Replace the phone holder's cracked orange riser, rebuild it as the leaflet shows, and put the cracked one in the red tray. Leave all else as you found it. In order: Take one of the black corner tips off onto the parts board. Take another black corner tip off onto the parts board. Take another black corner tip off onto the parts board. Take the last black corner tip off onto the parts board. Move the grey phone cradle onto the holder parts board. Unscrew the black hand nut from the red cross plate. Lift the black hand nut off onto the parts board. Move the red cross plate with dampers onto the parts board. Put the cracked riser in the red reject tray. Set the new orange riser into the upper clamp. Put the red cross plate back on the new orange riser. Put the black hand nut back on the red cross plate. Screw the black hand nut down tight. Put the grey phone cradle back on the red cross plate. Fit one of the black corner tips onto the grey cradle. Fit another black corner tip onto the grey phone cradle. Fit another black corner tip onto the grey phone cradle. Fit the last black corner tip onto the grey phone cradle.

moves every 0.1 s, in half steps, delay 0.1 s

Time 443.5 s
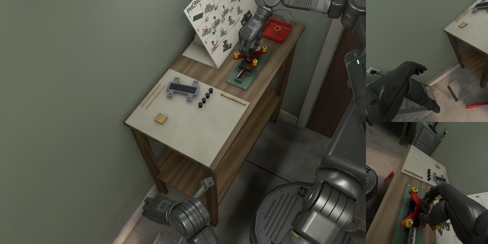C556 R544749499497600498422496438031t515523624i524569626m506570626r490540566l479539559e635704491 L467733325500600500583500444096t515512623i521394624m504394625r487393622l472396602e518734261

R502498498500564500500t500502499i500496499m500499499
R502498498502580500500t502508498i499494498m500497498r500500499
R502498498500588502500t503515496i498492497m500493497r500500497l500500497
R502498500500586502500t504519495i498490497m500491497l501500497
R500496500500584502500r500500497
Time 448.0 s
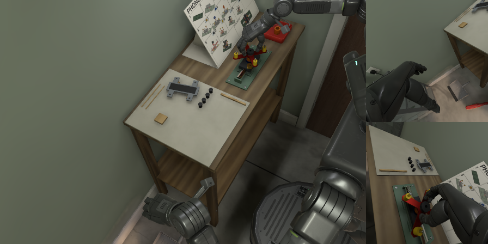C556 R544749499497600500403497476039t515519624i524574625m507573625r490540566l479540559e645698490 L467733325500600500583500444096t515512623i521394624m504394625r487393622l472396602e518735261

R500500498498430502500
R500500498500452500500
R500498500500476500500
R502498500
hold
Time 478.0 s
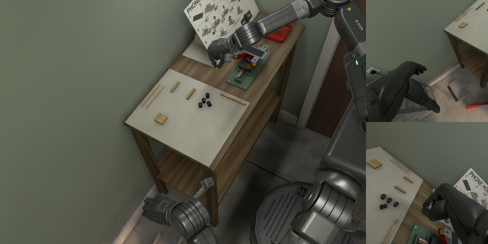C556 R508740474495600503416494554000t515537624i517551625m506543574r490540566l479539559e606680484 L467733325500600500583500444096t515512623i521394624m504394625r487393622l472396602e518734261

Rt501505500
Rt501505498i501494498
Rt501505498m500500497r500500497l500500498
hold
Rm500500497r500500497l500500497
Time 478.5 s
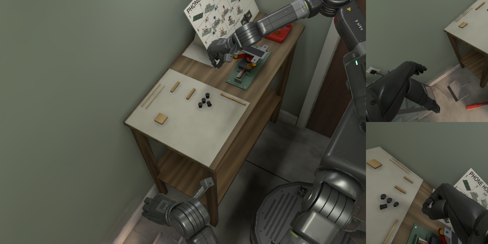C556 R508740473495600503416494554000t515540624i517551625m506544572r490540564l479539558e606680484 L467733325500600500583500444096t515512623i521394624m504394625r487393622l472396602e518734261

Rm500500497
R497508494t501501500i500499500m500500499
R490520483t500489500i498512501m500500502r500500501l500500502
R478540467t500480500i498523500m500500505r500500502l500500502
R469554458t500480500i498523500
R466568451i499515499r500500502l500500502
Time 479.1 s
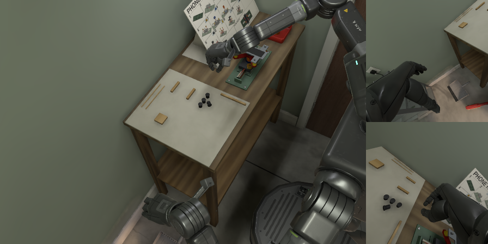C556 R506743470495600503416494554008t515530625i516562626m506543572r491540563l478539558e603682483 L467733325500600500583500444096t515512623i521394624m504394625r487393622l472396602e518734261

R468572454e446530481
R477564463r500500502e454528482
R483552474e466524486
R492532485
hold
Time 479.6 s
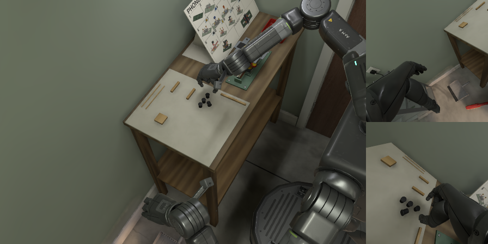C556 R498760461495600503416494554028t515517624i515576625m506544574r491540566l478539559e590689479 L466733325500600500583500444096t515512623i521394624m504394625r487393622l472396602e518734261

hold
hold
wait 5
R504512501t500505500i500496500
R504526501t500506500i500495500
R504536501t500505500i500495500
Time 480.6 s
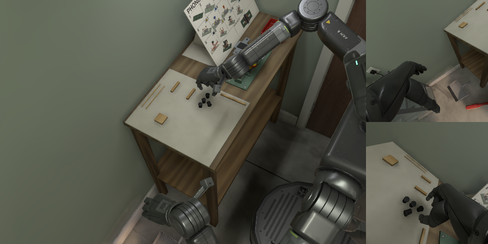C556 R498762460495600503416494554026t515518624i515576625m506544574r491540566l478539560e589690478 L467733325500600500583500444096t515512623i521394624m504394625r487393622l472396602e518734261

R502532500t500505500i500495500
R502522500t500504500i500495500
Rt500504500i500495500
Rt500504500i500495500
Rt500505500i500495500
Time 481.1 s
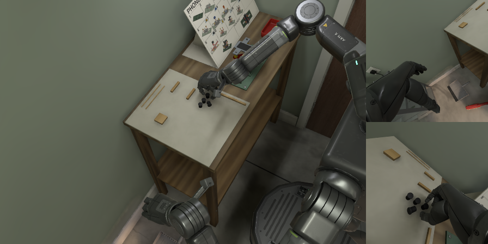C556 R498768460495600503416494554015t515525625i515568625m506544574r491540566l478539560e588694478 L467733325500600500583500444096t515512623i521394624m504394625r487393622l472396602e518734261

Rt500506500i500495500
Rt500506500i500495500
Rt500508499i500495500
Rt501508499i501495500
Rt501507499i501494500
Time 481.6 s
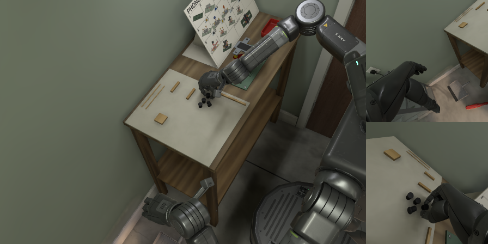C556 R498768460495600503416494554006t515530625i515560626m506544574r491540566l478539560e588694478 L467733325500600500583500444096t515512623i521394624m504394625r487393622l472396602e518734261

R502496502t501505499i501496499r500500499
R502474502t501511496i501491496m500500498r500500498l501500498
R503446504t501516494i502485493m500500497r500500497e512466502
R511412511t501516495m500500497r500500497l501500497e526448505
R522392521i503485494m500500497r500500497e539440509
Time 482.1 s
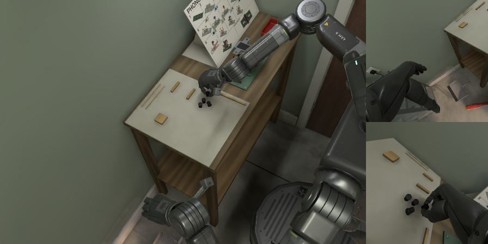C556 R498764460495600503416494554002t515534624i516558625m506544572r491540564l479539558e589692478 L466733325500600500583500444096t515512623i521394624m504394625r487393622l472396602e518734261

R528384532t502515495m500500497r499500497l500500498e549444512
R535388539m500500497r499500497l500500498e557450513
R547406556i502486495m500500497r500500497l500501498e566464519
R560430570e578480524
R570456586m500500497r500501497l500501498e589492527
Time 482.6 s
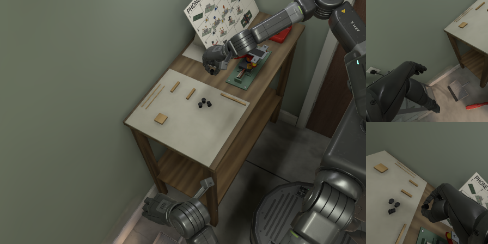C556 R505739468495600503416494554001t515535624i517557625m506544568r490540560l479540554e602679482 L467733325500600500582500443096t515512623i521394624m504394625r487393622l472396602e518734261

R575478590
R581494595m500500497l500501498
R581498595
R579498595m500501498r500501499l500501499
R579500595e584522509
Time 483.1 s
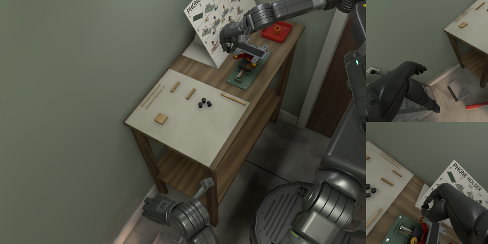C556 R523733490495600503416494554001t515535624i517557625m506544564r490541557l478541552e624682488 L467733325500600500583500444096t515512623i521394624m504394625r487393622l472396602e518734261

R579504595e580522504
R575510590t503514495r499502499e572524501
R560526570
R540536547
R519528523
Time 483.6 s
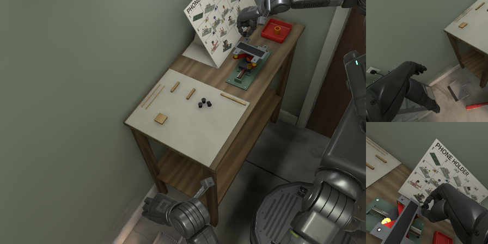C556 R540736511495600503416494554001t516535624i517557625m506545563r490543556l478542551e642688489 L467733325500600500583500444096t515512623i521394624m504394625r487393622l472396602e518735261

hold
hold
hold
hold
hold
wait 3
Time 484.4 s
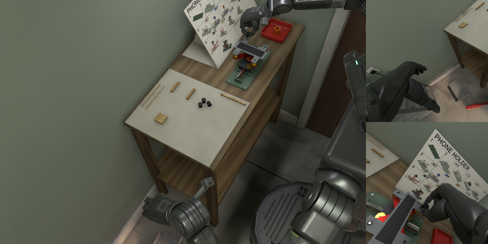C556 R543740514495600503416494554001t516535624i517557625m506545563r490543556l478542551e644690489 L467733325500600500583500444096t515512623i521394624m504394625r487393622l472396602e518734261

R500500498
hold
hold
R500498500
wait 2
R498504500
R496510499
R498514500500500498500
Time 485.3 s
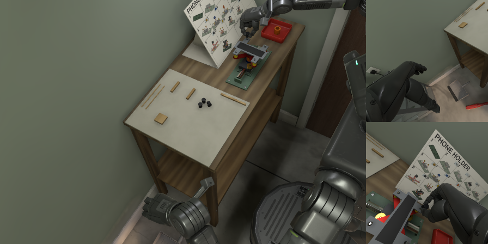C556 R542740514495600503416494554001t516535624i517557625m506545563r490543556l478542551e644690489 L467733325500600500583500444096t515512623i521394624m504394625r487393622l472396602e518734261

R500512500
hold
hold
hold
hold
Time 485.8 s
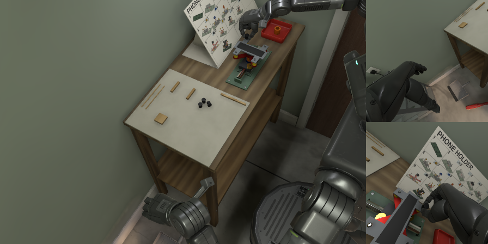C556 R542742514496600503416495554002t516534624i517558625m506545563r490543556l478542551e643690490 L467733325500600500583500444096t515512623i521394624m504394625r487393622l472396602e518734261

hold
hold
hold
R502500500
R500502500
hold
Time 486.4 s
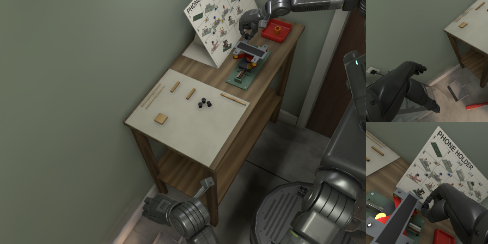C556 R542743514496600503416495554002t516534624i517558625m506545563r490543556l478542551e643690490 L467733325500600500583500444096t515512623i521394624m504394625r487393622l472396602e518735261

R500502500
Rt502514496i502484494
hold
hold
hold
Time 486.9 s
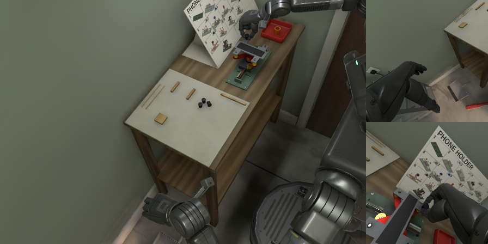C556 R542743514496600503416495554002t516534624i517557625m506545563r490543556l478542551e642691490 L467733325500600500583500444096t515512623i521394624m504394625r487393622l472396602e518735261

R502500500
hold
hold
Rt502523492i503478490r500500501
Rt503528488i505473486
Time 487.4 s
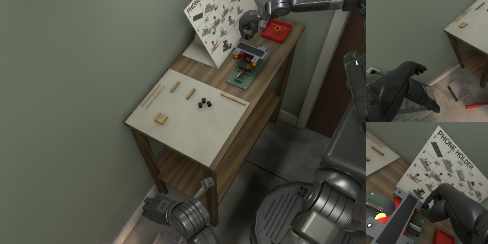C556 R542743514496600503416495554002t516534624i517557625m506545563r490543556l478542551e643691490 L467733325500600500583500444096t515512623i521394624m504394625r487393622l472396602e518735261

R502502502t503528488i504472485
Rt504528488r500500499
hold
R502502500
R502506500
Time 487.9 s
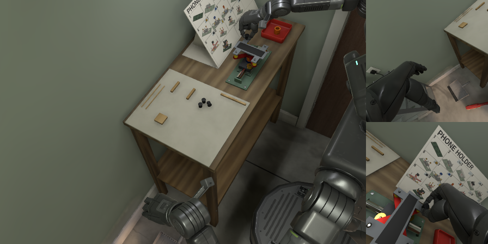C556 R542743514496600503416495554001t516534624i517557625m506545563r490543556l478542551e643691490 L467733325500600500583500444096t515512623i521394624m504394625r487393622l472396602e518735261

R504512501
R504518501
R504524501
hold
hold
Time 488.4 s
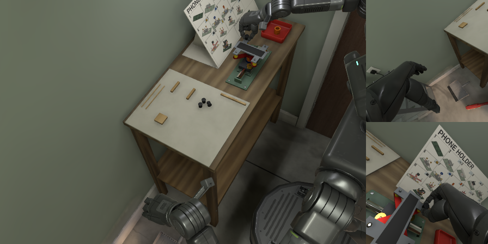C556 R542744514495600504416493554001t516535624i517557625m506545563r490543556l478542551e643691490 L467733325500600500583500444096t515512623i521394624m504394625r487393622l472396602e518734261

hold
R504514501
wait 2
R504516502t503529488i506470485
R506518503t503529487
hold
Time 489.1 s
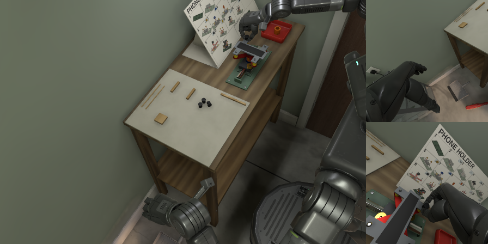C556 R542745514495600504416494554001t516535624i516557625m506545563r490543556l478542551e643692490 L467733325500600500583500444096t515512623i521394624m504394625r487393622l472396602e518735261

Ri506469484
hold
hold
R504514502t501514495i503483493
R504510502t499500500i499500500
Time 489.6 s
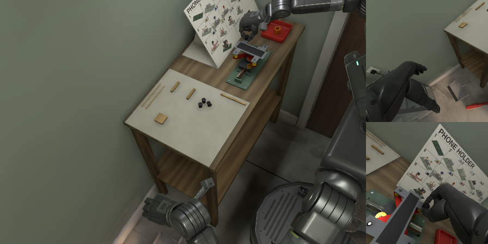C556 R542745514495600504416494554001t517536624i516558625m506545563r490543556l478542551e643692490 L467733325500600500583500444096t515512623i521394624m504394625r487393622l472396602e518735261

Rt500499500i499501500
Rt500498500i499501500
Rt500498500i500501499
R504504502t500497500i500502499
R502482502t499490501i500508500m500499504r500499504l501498502
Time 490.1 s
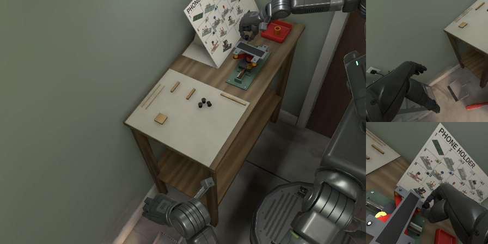C556 R542745514495600503416494554003t517535623i516561625m507545563r490543556l478542551e643692490 L467733325500600500583500444096t515512623i521394624m504394625r487393622l472396602e518735261

R498456498500502500500t498481501i499515500l500499503
R481438477502504502500t498483501i499515500m500499508r500498507l501498505e484468496
R462442449500510500500t499492500i500508500m500500506l500499504e466460496
R443462424500514500500i500501500m500500506r500500503l500500502
R431484411500516500500r500500502l500500502
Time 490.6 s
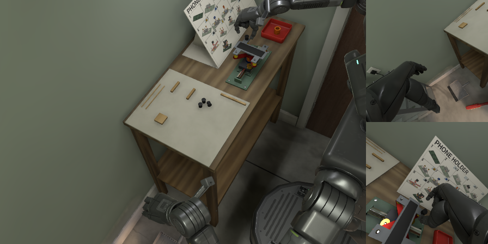C556 R538735508495600503418494557029t515516624i515577625m507544571r490540563l478539557e640687489 L467733325500600500583500444096t515512623i521394624m504394625r487393622l472396602e518734261

R425494406500518500500t500501500r500500502
R426498404500518500500e401464483
R428500404500518500500r500500501l501500501
R430500404500518502500r500500501l501500501
R429500406500518502500
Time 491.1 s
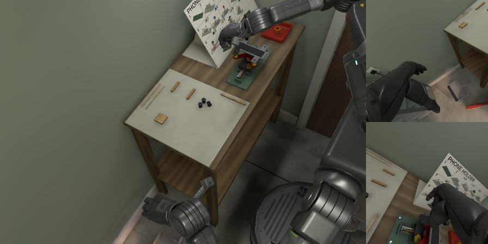C556 R520734486496600504428494569027t515517624i515576625m507544574r490540565l479539559e619679486 L467733325500600500583500444096t515512623i521394624m504394625r487393622l472396602e518734261

R428500404500518502500l500500501e391478454
R427508406500516500500e388484445
R431524409500514500500m500500501e392496442
R440550420500510500500e402518447
R448572431500506500500e415530453
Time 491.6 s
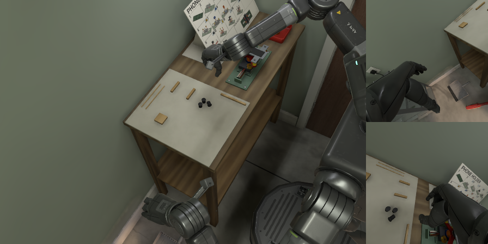C556 R502737463497600505438494578027t515517624i515576625m507544574r490540566l479539560e593676476 L466733325500600500583500444096t515512623i521394624m504394625r487393622l472396602e518734261

R455588440500504502500
R462592447
R469582456
R476562467
R488534482
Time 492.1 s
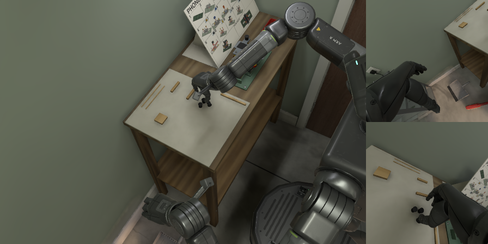C556 R491758450496600505440494580027t515517624i515576625m507544575r490540566l479539560e575686466 L466733325500600500582500443096t515512623i521394624m504394625r487393622l472396602e518734261

hold
hold
R504498501
R502498500
hold
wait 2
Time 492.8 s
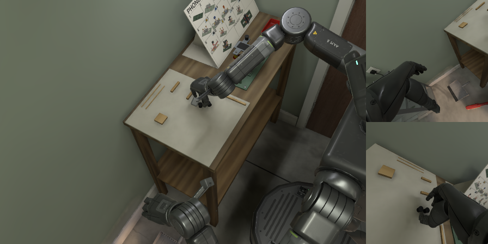C556 R490761448496600505440494580027t515517624i515576625m507544575r490540566l479539560e572689464 L466733325500600500583500444096t515512623i521394624m504394625r487393622l472396602e518734261

hold
hold
R504498502
hold
hold
R504498501
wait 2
R504512501t500505500i500495500
R504526501e493510495
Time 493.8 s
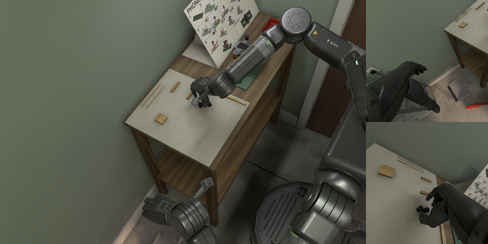C556 R490761448496600505440494580027t515517624i515576625m507544575r490540566l479539560e573689464 L467733325500600500583500444096t515512623i521394624m504394625r487393622l472396602e518734261

R504538501i500495500
R502532500t500504500i500495500
R502522498i500495500
Rt500504500i500495500
Rt500504500i500495500
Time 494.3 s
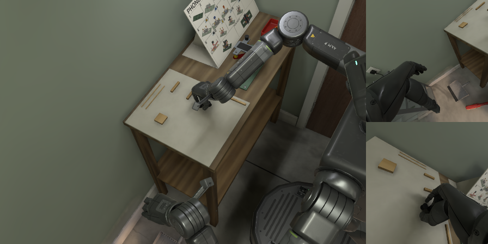C556 R490768448496600505440494580017t515524624i515568625m507544575r490540566l479539560e572693464 L466733325500600500583500444096t515512623i521394624m504394625r487393622l472396602e518734261

Rt500504500i500495500
Rt500504500i501495500
Rt500504500i501495500
Rt500504500i501495500
Rt500505500i500495500
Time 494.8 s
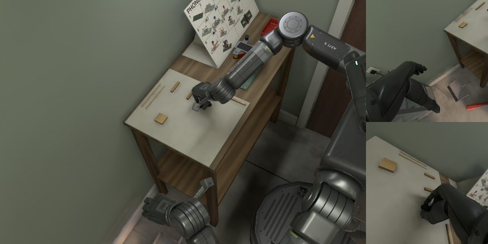C556 R490768448496600505440494580008t515529624i516561626m507544575r490540566l479539560e571693464 L467733325500600500583500444096t515512623i521394624m504394625r487393622l472396602e518734261

Rt500505500i500495500
R502494502t500504499i500495498m500500499
R504472502t501509497i502490496m500500497r500500498l500500498
R505442505t502515495i503485494r500500497l501500497
R515408510m500500497r500500497e525446511
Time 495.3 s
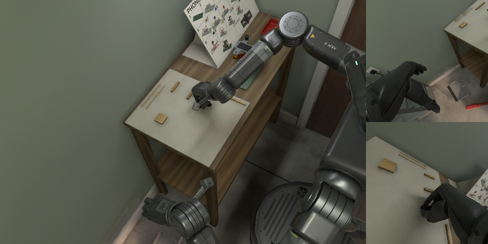C556 R490767448496600505440494580003t515532625i516557625m507544573r490540566l478539559e572692464 L466733325500600500583500444096t515512623i521394624m504394625r487393622l472396602e518734261

R528390520t501516495i502485494m500500497r500500497l501501497e536434517
R539380527500498498500m500500497r500500497e552430523
R548386534m500500497r500500497l500500498e563438530
R562408548500494500500t502515495m500500497r500500497l500500498e579452542
R581432563500490500500e598468555
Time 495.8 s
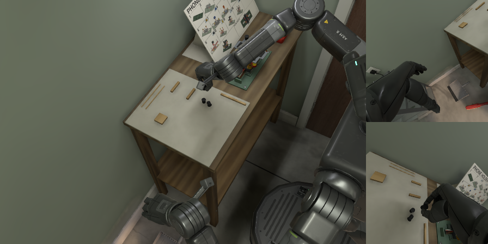C556 R497742453496600505439494579001t515534624i516556625m507544568r490540561l479540555e582678469 L467733325500600500583500444096t515512623i521394624m504394625r487393622l472396602e518734261

R594464572498486500500m500500497r500501497l500501498e613490563
R601484577498484500500e623506562
R603498580500484500500m500500497l500501498e628516555
R603498578500484498500e629522545
R603498578500484498500m500501498r500501499e633528535
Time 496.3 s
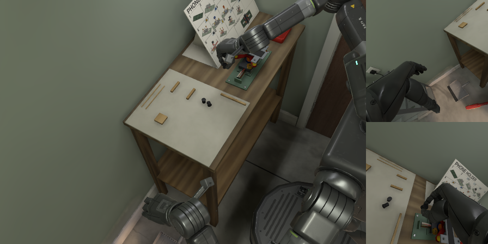C556 R518734470495600504431494572001t515534624i516556625m507544564r490541557l478541552e610675483 L467733325500600500582500443096t515512623i521394624m504394625r487393622l472396602e518735261

R603498578500482500500e636538525
R603498580500482500500e637544515
R603500580500484500500e632552505
R601504577500484500500r499501499e624554494
R597512575500484500500
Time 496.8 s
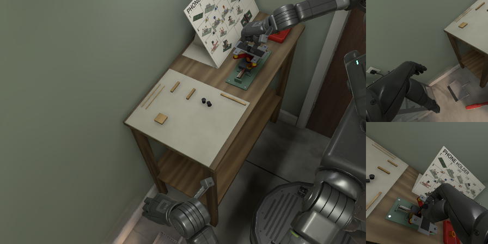C556 R543733489495600504421493561002t515534624i516556625m507545563r490542556l478542551e643685488 L467733325500600500583500444096t515512623i521394624m504394625r487393622l472396602e518734261

R577524558500488498500
R553536541500492498500
R526528519
R509514507
hold
